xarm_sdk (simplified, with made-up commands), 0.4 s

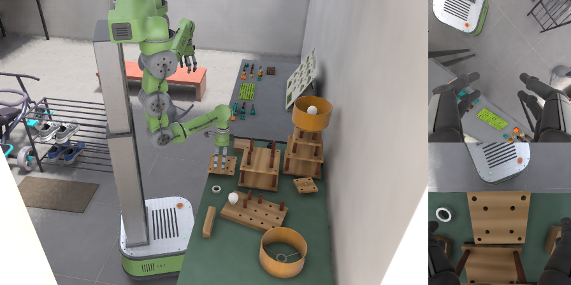R 351 -115 85, 0 0 -100, 32 95 0, 126, tips 18 -101 127, 18 102 129, -18 102 129, -18 -102 129. L 266 541 265, 0 0 -100, -37 93 0, 69, tips 18 43 147, 18 -43 147, -18 -43 146, -18 43 147. Base. Camera 48 -1525 1228, 15 79 -59, 98 -18 1
right.set_servo_cartesian([351.1, -114.5, 85.2, -179.9, -0.1, 161.5])
right.set_gripper_position(850)
right.move_thumb(18.4, -100.8, 127.2)
right.move_index(18.4, 101.6, 129.1)
right.move_middle(-18.4, 102.3, 128.6)
right.move_ring(-18.4, -102.1, 128.8)
left.set_servo_cartesian([266.4, 540.9, 264.9, -180.0, -0.2, -158.2])
left.set_gripper_position(466)
left.move_thumb(18.4, 42.5, 146.6)
left.move_index(18.4, -42.6, 146.6)
left.move_middle(-18.4, -43.1, 146.1)
left.move_ring(-18.4, 42.7, 146.8)
base.move(0.0, 0.0, 0.0)

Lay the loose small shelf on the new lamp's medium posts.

right.set_servo_cartesian([353.7, -116.0, 48.7, -179.9, -0.1, 161.5])
right.move_thumb(18.4, -85.7, 139.4)
right.move_index(18.4, 84.0, 140.7)
right.move_middle(-18.4, 84.5, 139.5)
right.move_ring(-18.4, -84.6, 140.5)
left.set_gripper_position(470)
left.move_index(18.4, -43.0, 145.9)
left.move_ring(-18.4, 42.1, 146.1)
